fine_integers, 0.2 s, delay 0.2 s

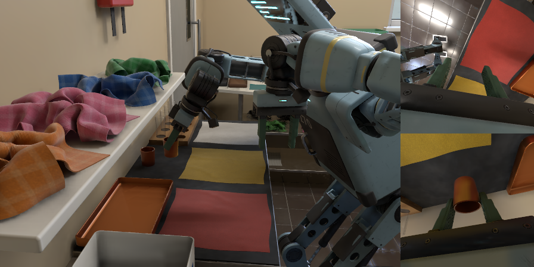R 570 -4 91, 48 -15 -86, 31 95 0, 46. L 345 292 187, 0 1 -100, 100 -9 0, 59. Base. Camera 645 1041 498, -15 -93 -34, -99 16 -1
57017,-395,9137,4139,25850,-1052,4603,34468,29232,18744,-23168,-21190,-109,5899,0,0,0

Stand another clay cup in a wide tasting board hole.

55535,-7053,9747,4150,25858,-1065,3816,34463,29192,18753,-23165,-21186,-116,5899,0,7,0
